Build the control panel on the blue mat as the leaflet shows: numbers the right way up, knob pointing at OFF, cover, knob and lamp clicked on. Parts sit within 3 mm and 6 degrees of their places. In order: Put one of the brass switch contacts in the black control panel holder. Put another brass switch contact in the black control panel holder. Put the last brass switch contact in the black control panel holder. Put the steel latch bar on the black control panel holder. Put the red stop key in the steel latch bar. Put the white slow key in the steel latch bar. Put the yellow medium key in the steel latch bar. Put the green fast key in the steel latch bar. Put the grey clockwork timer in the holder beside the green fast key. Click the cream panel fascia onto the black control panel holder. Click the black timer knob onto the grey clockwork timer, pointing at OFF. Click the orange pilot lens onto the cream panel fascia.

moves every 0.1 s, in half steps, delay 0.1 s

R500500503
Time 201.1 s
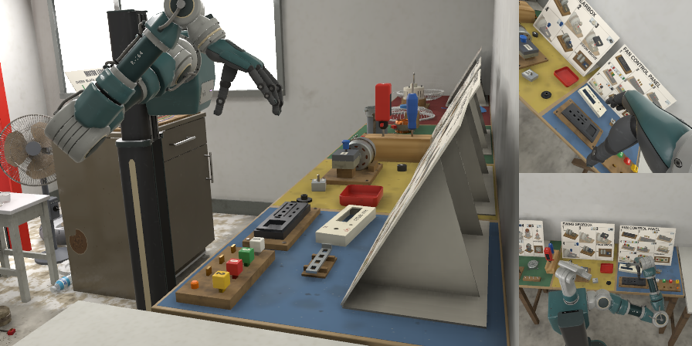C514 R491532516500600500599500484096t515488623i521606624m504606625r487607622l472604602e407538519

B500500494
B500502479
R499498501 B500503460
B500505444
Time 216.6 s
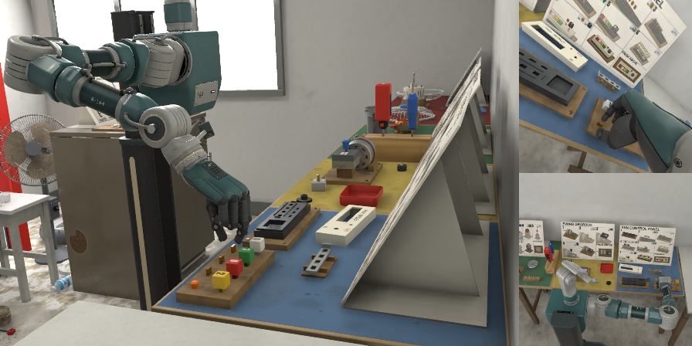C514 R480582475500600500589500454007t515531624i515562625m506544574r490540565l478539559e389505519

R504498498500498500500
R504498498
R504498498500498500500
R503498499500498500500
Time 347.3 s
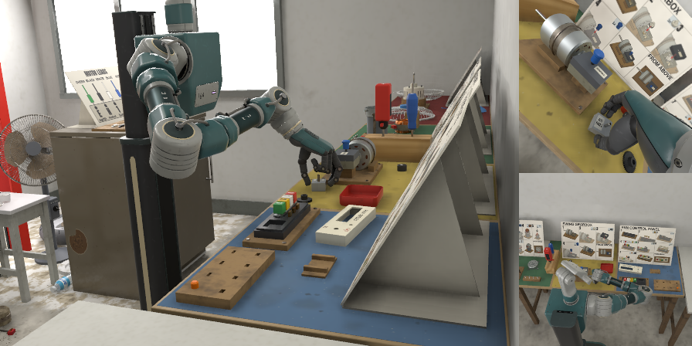C514 R532588578500600500599500483037t515521624i524573625m506573626r490540566l478539560e454550520

Rt500504500i500495500m500494500
Rt500504500i500495500m500494500
Rt500502499i500499500m500498499
Rt501508498i499498499m500497498r500500498l501500498
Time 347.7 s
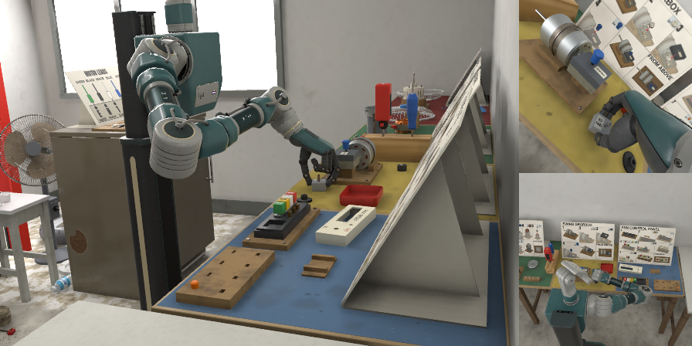C514 R532588578500600500599500483031t515523625i524569626m506569626r490540566l478539560e454550520

Rt501514497i499496499m500495498r500500497
Rt501515497i499494499m500494498l501500497
Ri499493499m499493498r500500497l501500497
Rt501514497i499492498m499492497r500500497
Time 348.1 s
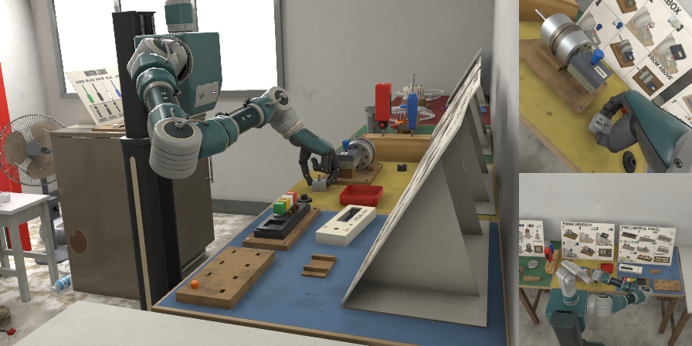C514 R532588578500600500599500483030t515525624i523570626m507569626r490540564l479539557e454550520

Rr500500497l501500497
Rr500500497
hold
Rr500501497l500501498
R499488502
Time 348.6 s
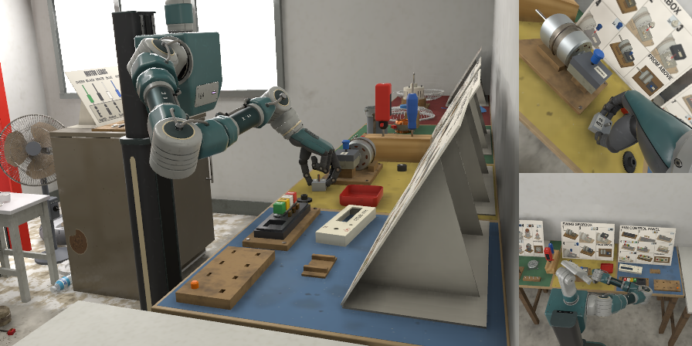C514 R532588578500600500599500483030t515524624i523569625m506569625r490540560l480539554e454550520

R499472502
R498452496m500493498r500501498l500501499e506474490
R491438488500502500500e502464485
R483434462500504500500e478454475
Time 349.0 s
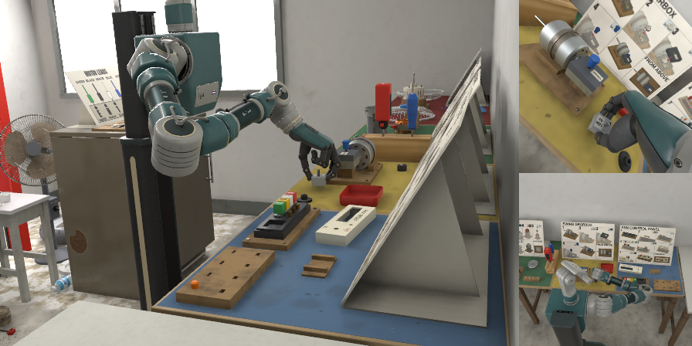C514 R532583578500600500599500483030t515524624i523569625m506568625r490541558l479540552e455548519

R474440435500506500500t500515497r499501499l500501499e444446464
R466452412500508500500
R463462403499508502500
R461472397499508502500
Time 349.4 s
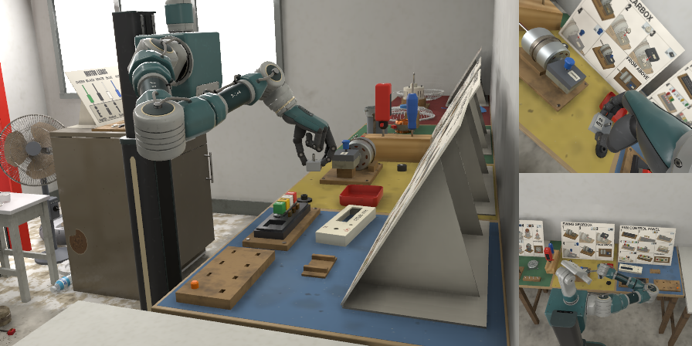C514 R527571566501600500598499479030t514524625i523569625m506569625r490542556l478542551e445538513

R462480396500508500500
R460488395500508500500
R460492395500506500500
R460496395500508500500
